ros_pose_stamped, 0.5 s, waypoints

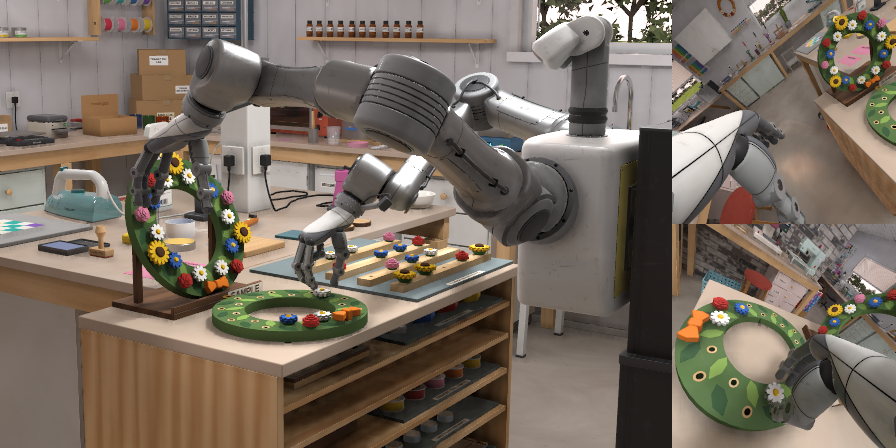R 582 11 918, 0 0 -100, 56 83 0, 31, tips 14 25 134, 27 73 135, 6 72 134, -11 46 60. L 523 498 1152, 0 0 -100, -100 0 0, 104, tips 9 10 133, 25 -112 135, 6 -113 135, -11 -113 131. Base. Camera -546 1704 1421, 53 -82 -19, -84 -54 1
right_pose: {position: {x: 0.5823, y: 0.0107, z: 0.9179}, orientation: {x: 0.293, y: 0.956, z: 0.000, w: 0.000}}
right_gripper: {position: 0.0314}
right_thumb: {thumb_x: 0.0144, thumb_y: 0.0249, thumb_z: 0.1337}
right_index: {index_x: 0.0269, index_y: 0.0728, index_z: 0.1350}
right_middle: {middle_x: 0.0057, middle_y: 0.0721, middle_z: 0.1339}
right_ring: {ring_x: -0.0107, ring_y: 0.0463, ring_z: 0.0602}
left_pose: {position: {x: 0.5233, y: 0.4977, z: 1.1517}, orientation: {x: 0.707, y: -0.707, z: -0.001, w: 0.001}}
left_gripper: {position: 0.1037}
left_thumb: {thumb_x: 0.0088, thumb_y: 0.0099, thumb_z: 0.1331}
left_index: {index_x: 0.0249, index_y: -0.1125, index_z: 0.1348}
left_middle: {middle_x: 0.0065, middle_y: -0.1126, middle_z: 0.1353}
left_ring: {ring_x: -0.0113, ring_y: -0.1132, ring_z: 0.1313}
base: {forward: 0.0000, left: 0.0000, turn_left: 0.000}

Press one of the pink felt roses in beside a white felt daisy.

right_pose: {position: {x: 0.6019, y: -0.0536, z: 0.9513}, orientation: {x: 0.310, y: 0.951, z: -0.001, w: 0.001}}
right_gripper: {position: 0.0361}
right_thumb: {thumb_x: 0.0142, thumb_y: 0.0244, thumb_z: 0.1338}
right_index: {index_x: 0.0260, index_y: 0.0762, index_z: 0.1351}
right_middle: {middle_x: 0.0068, middle_y: 0.0759, middle_z: 0.1349}
right_ring: {ring_x: -0.0107, ring_y: 0.0437, ring_z: 0.0705}
left_pose: {position: {x: 0.5233, y: 0.4975, z: 1.1516}, orientation: {x: 0.707, y: -0.707, z: 0.000, w: 0.001}}
base: {forward: -0.0001, left: 0.0001, turn_left: 0.000}
